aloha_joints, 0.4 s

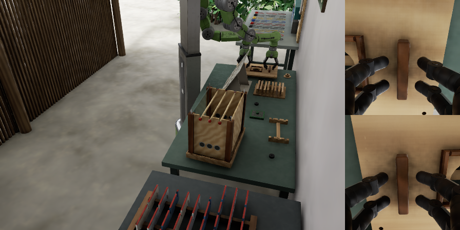R joints -20 24 18 39 150 98 19, 555 -26 59, -1 0 -100, -87 49 1, 35, tips 18 -26 146, 18 26 147, -18 26 147, -18 -26 147. L joints -23 -18 26 86 141 116 135, 371 76 59, -1 0 -100, -87 49 1, 36, tips 18 26 147, 18 -26 147, -18 -26 147, -18 26 147. Torso joints 780. Base. Camera -636 -2135 1085, 14 83 -54, 98 -19 -4
[-0.400, -0.310, 0.456, 1.496, 2.465, 2.024, 2.359, 0.29, 0.018, 0.026, 0.147, 0.018, -0.026, 0.147, -0.018, -0.026, 0.147, -0.018, 0.026, 0.147, -0.346, 0.418, 0.322, 0.682, 2.621, 1.712, 0.335, 0.28, 0.018, -0.026, 0.146, 0.018, 0.026, 0.147, -0.018, 0.026, 0.147, -0.018, -0.026, 0.147, 0.780, 0.000, 0.000, 0.000]

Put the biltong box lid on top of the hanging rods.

[-0.400, -0.299, 0.429, 1.481, 2.493, 1.972, 2.385, 0.29, 0.018, 0.026, 0.147, 0.018, -0.026, 0.147, -0.018, -0.026, 0.147, -0.018, 0.026, 0.147, -0.346, 0.440, 0.284, 0.661, 2.644, 1.658, 0.358, 0.28, 0.018, -0.026, 0.146, 0.018, 0.026, 0.147, -0.018, 0.026, 0.147, -0.018, -0.026, 0.147, 0.780, 0.000, 0.000, 0.000]
